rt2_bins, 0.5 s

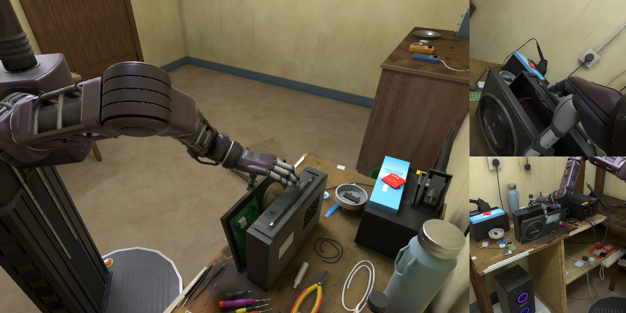R 568 -178 939, 40 -15 -90, 85 -31 43, 81, tips 13 -26 95, 17 91 104, 3 95 102, -11 95 100, -22 87 86. Camera 407 -686 1422, 10 79 -60, 99 -16 -4

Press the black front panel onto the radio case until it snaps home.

0 140 105 125 128 129 94 0 129 129 129 128 128 128 128 128 128 128 128 128 128 128 128
